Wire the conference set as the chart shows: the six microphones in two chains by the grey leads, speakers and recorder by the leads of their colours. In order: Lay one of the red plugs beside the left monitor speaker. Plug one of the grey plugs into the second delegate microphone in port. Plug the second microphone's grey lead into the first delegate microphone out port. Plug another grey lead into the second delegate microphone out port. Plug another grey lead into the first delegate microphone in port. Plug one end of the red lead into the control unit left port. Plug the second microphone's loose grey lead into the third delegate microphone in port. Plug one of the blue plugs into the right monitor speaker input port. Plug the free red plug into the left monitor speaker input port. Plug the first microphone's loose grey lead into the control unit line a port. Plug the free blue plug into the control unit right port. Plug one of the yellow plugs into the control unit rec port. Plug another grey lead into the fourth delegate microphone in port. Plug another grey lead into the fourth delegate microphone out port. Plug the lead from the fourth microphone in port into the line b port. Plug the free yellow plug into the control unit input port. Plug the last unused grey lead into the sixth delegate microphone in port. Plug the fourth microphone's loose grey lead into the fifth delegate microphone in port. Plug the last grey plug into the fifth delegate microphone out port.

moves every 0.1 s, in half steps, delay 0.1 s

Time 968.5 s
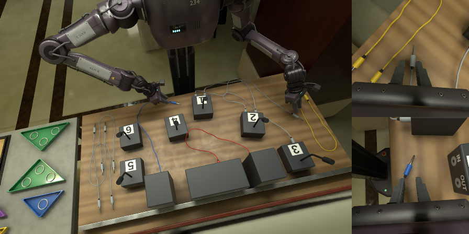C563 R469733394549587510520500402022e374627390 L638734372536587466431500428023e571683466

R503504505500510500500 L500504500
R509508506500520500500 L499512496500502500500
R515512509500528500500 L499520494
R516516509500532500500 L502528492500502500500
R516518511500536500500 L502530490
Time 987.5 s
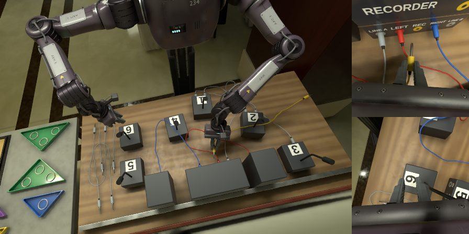C563 R417703351527594523563501422023e369615399 L524734318494588452400491496012e592651391

R433566511509440498500 L460526474493464503500
R436566502510442500500e534492419 L480516490495480503500
R438564496508442500500e542494414
R436558493508442500500
R433556497511442498500 L504498503
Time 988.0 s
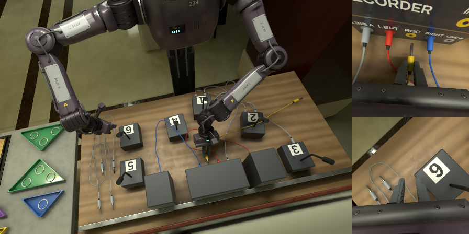C563 R398722351510590543594505467023e378614380 L518738315501586449403489480012e583656389

R426550504509442496500
R422542511505444493500e527524465
R429532517503452495500e513524486
R445522518503462496500e507520495
R471510511502478498500
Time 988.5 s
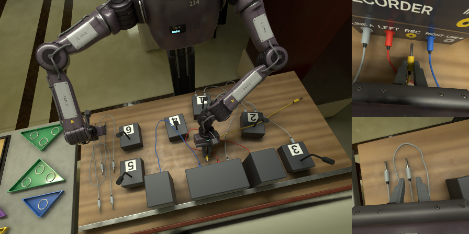C563 R379733353492587549599500514023e384620372 L518738315501586449403489480012e583655388

R493500505
hold
hold
hold
R502498502
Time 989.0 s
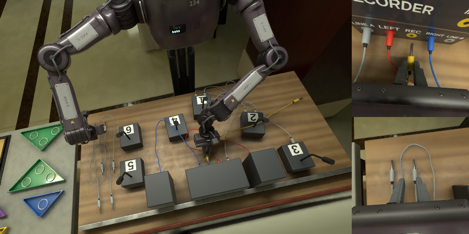C563 R378733353491587549598500518023e385620372 L518738315501586449403489480012e583655388

R504498503 L502498502
R505498503 L504500501
hold
L504498501
hold
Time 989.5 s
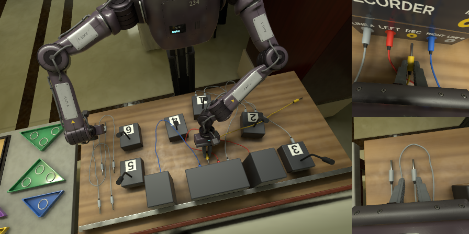C563 R379733353491587549598500518023e385620372 L519738314501586449403489480012e583655389

hold
hold
hold
hold
R506510509 L504500493504500501500
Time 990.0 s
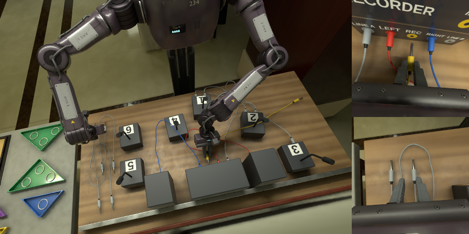C563 R379733354491587549598500518023e385620372 L519738314501586449403489480012e583655389

R511526516 L507500483508500502500
R511538518e506530499 L508500481508500502500
R509544518498502500494 L505498483
R503536515 L502498490
R502520509
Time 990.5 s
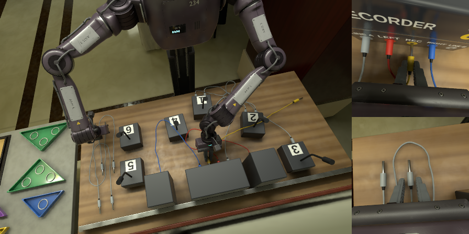C563 R380744357492587549599500517023e385626372 L520739309500589454403489479012e580655387

R503508507500500500500 L502498502
hold
hold
R502500502500500500484
hold
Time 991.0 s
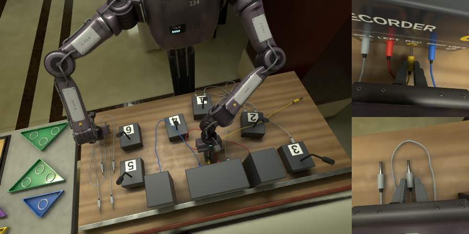C563 R381745358492587549599500517013e386627372 L520739309500588453403489479012e580655387

hold
hold
hold
hold
L505498487498500500500
